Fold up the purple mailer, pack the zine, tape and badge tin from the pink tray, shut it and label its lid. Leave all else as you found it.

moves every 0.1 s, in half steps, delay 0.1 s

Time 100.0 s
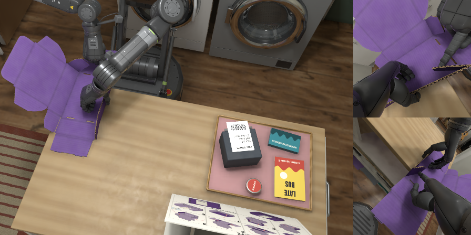C562 R435787463499598520507520402000t531583588i532646594m506541564r491538558l479537554e359717502 L438787416523597500597477492042t515482624i521425625m504425625r488425622l472423609e498721468

R496458495500502500500i498504494e492474494
R479434524498510499500i497504494e470466509 Lt500499501
R471428546496514499500i493504494e460470519
R480436561493514500500i493504495e468480519 Li500486501
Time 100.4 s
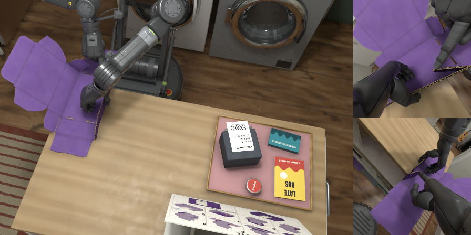C562 R434778463499598520505520402000t531583588i529647592m506541564r491538558l479537554e359712500 L438787415523597500597477492043t514483625i521425625m504424626r488425622l472423609e498720468

R490444571490514500500i499501499 Lm499496501
R496458563492510502500i502497504 Lt501498500
R500478536i502495507
R500494510500502500500i501496505 Lt501498499
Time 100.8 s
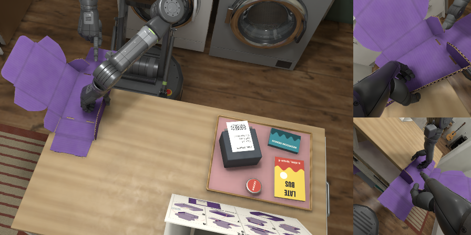C562 R432768476501599513497513401000t531583588i526647592m506541564r491538558l479537554e354710503 L438787415523597500597477492043t515482625i521425626m504424626r488425622l472423609e498720468

Ri500497503
Li500486500
hold
Lm500497501
Lt500501500m500497501
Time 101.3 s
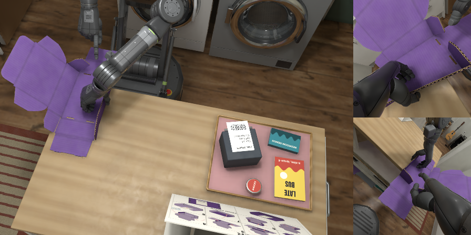C562 R432768476501599514497514401000t531583588i526643597m506541564r491538558l479537554e354710504 L438787415523597500597477492041t515481624i521425625m504424625r488425622l472423609e498720468

R502498501
Li500485500
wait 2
R502504501486502503500t495469527i497467524m500502532r499500531l502498523
R505510503471502504500t487434537i495446529m499543561r496537561l498516548
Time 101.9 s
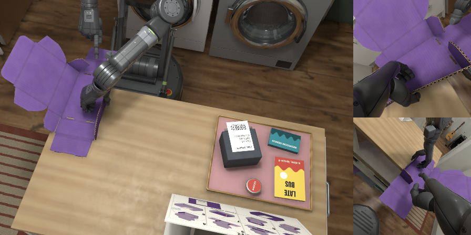C562 R432768476501599514497514401000t531583588i526643596m506541564r491538558l479537554e354710503 L438787415523597500597477492042t515482624i521425625m504424625r488425622l472423609e498720468

R507512507462502503500t487433531i495455522m498550555r495553556l494545551 Lm500498501
R505512506460502502500t488449511m499539524r498545528l491555529e515532503 Lt500500501
R505512506462502503500t494473501m500520503r501519504l498534506
R505514506462502503500r501510500l500514498 Li500485501
